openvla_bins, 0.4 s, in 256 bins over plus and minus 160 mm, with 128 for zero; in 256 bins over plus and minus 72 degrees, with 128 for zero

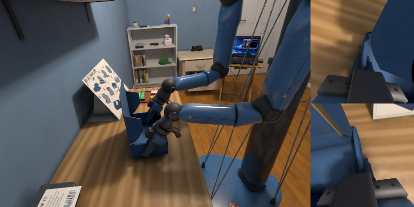R -46 86 924, -51 77 37, -11 -49 86, 13. L -41 207 720, -50 78 38, -11 -49 87, 14. Base. Camera 565, -7 -86 -50

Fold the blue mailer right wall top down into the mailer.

130 134 132 128 128 128 28 128 128 128 128 128 128 0 128 128 128
